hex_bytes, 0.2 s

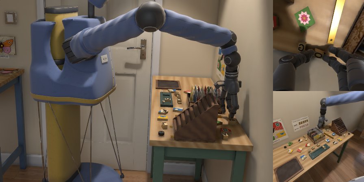R 475 549 1574, 8 100 4, -15 -3 99, 32, tips 0 -24 177, 15 38 178, -15 22 180. Base. Camera 1414, 1 28 96, 100 -3 0

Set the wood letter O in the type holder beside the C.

83287D5E37FC7FB75BE3C800800800800800800800800800800800800
